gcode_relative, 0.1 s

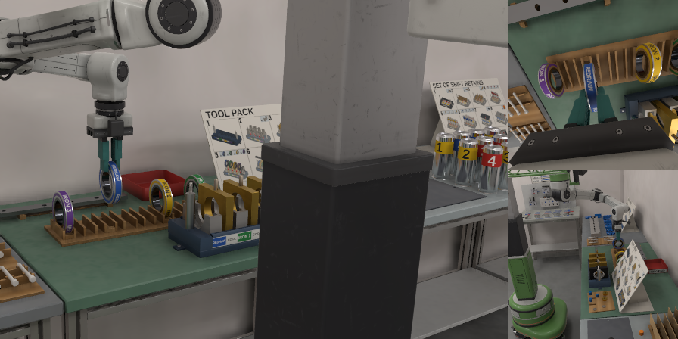R 743 -46 163, 0 0 -100, -4 -100 0, 18. Base. Camera -713 606 584, 78 -57 -26, -58 -81 5

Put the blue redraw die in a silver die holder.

G91 G1 X-17.4 Y-13.9 Z12.5 A0.0 B0.0 C0.0 S0.0
